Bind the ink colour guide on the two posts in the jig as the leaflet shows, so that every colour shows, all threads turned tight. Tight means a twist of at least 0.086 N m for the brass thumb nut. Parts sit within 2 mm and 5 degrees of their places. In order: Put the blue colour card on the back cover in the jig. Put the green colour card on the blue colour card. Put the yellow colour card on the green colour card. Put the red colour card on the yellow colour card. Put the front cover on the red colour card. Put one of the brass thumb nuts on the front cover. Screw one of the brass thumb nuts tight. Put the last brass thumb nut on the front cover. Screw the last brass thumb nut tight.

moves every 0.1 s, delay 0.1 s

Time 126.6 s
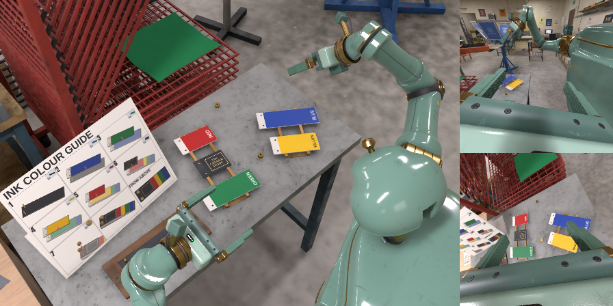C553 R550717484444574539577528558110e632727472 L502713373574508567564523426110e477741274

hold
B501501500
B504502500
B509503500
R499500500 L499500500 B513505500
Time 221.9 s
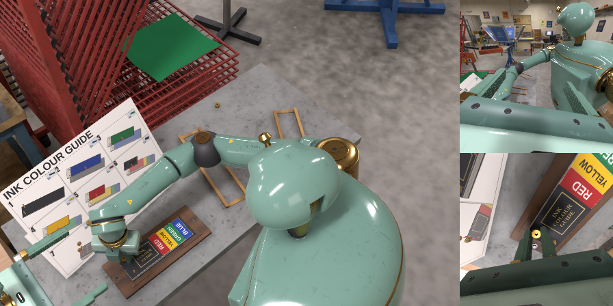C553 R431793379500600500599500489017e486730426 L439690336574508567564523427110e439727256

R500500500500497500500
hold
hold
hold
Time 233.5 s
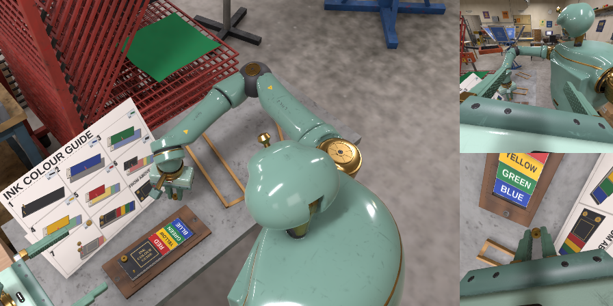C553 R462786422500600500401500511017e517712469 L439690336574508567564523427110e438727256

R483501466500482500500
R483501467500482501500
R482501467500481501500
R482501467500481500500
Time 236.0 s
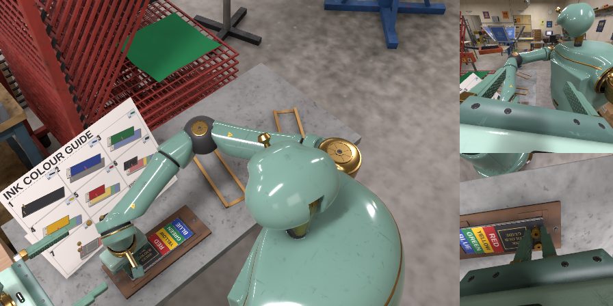C553 R438790372500600500432500426017e484714425 L439690336574508567564523427110e439727256

R502504499
R501504500
R500505500
R500504500
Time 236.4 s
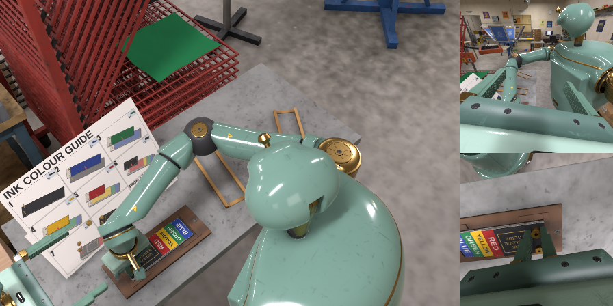C553 R439792372500600500432500426017e484716425 L439690336574508567564523427110e439727256

R500499500
hold
hold
hold
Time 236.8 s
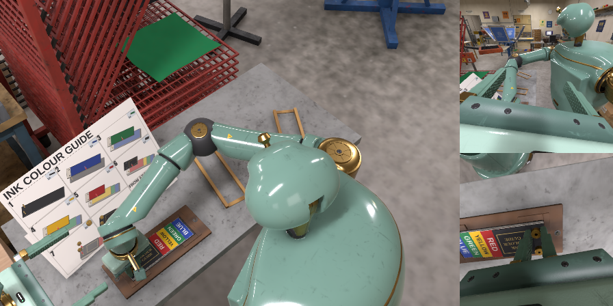C553 R439792372500600500432500426017e484716424 L439690336574508567564523427110e439727256

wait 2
R500500500500512500500
R500500500500525500500
R500500500500538500500
R500500500500547500500
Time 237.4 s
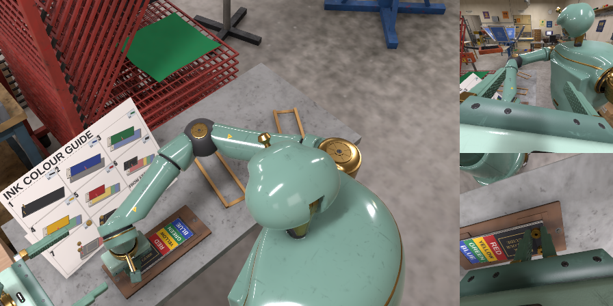C553 R439792371501600500420500440017e484716424 L439690336574508567564523427110e439727256

R500500500500551500500
R500500500500552500500
R500500500501552500500
R500500500501552500500e501511501
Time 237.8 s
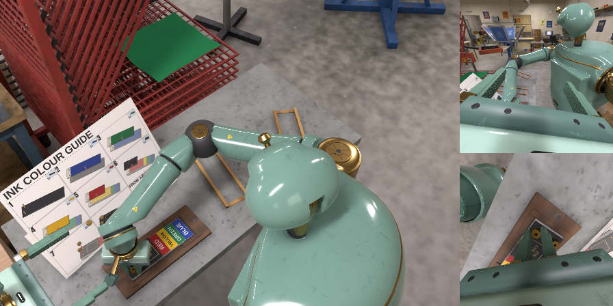C553 R439792371501600500400501508017e484719425 L439690336574508567564523427110e439727256

R500500500500553500500
R499500501500553501500
R499501501500552501500
R499501501501551501500
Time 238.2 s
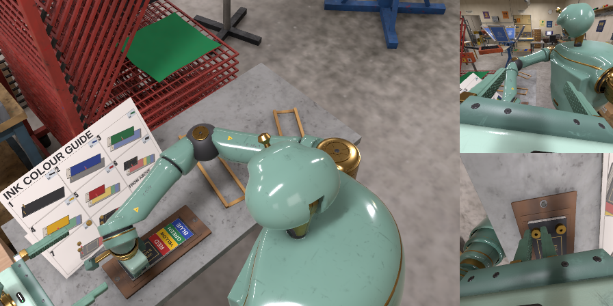C553 R439792371501600500435501576017e485723426 L439690336574508567564523427110e438727256

R499501501501552500500
R499501501500552500500
R499501502501553500500
R499501502501552500500e503514500
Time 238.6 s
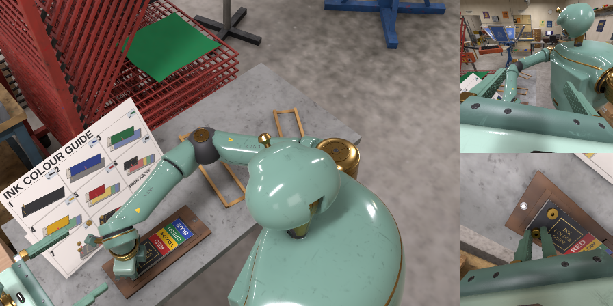C553 R439792371501600500507500600017e485727426 L439690336574508567564523427110e438727256

R499501502501552501500
R499501502501553501500
R500502502501552500500
R500502503501552500500
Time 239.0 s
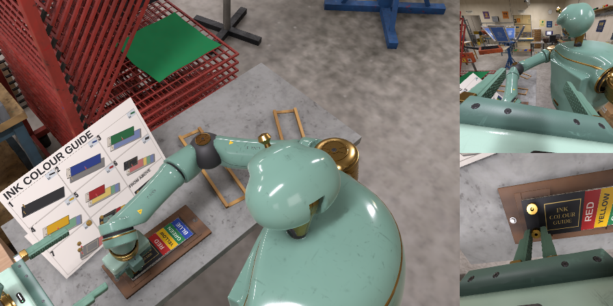C553 R439792371501600500575500567017e486732426 L439690336574508567564523427110e439727256

R500502503501552500500
R500502503500552500500e502507500
R500502503500552500500e500501501
R501502503501550499500
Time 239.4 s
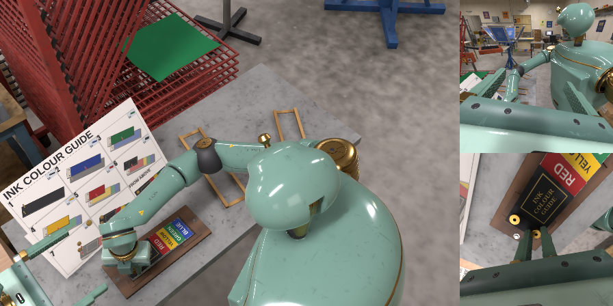C553 R439792371500600499600500495017e487736426 L439690336574508567564523427110e439727256

R501502503501542499500
R501502503501532500510
R501502503501518500500
R501500500500507499500
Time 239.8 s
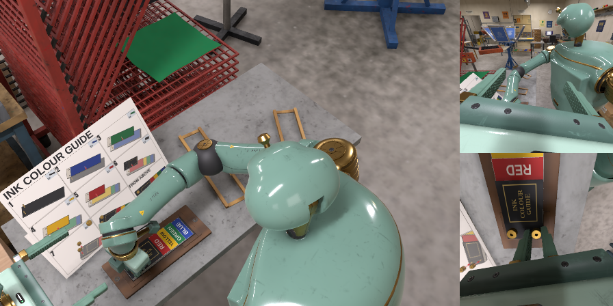C553 R439793371500600500578500437027e488738425 L438690336574508567564523427110e438727256

hold
hold
hold
hold
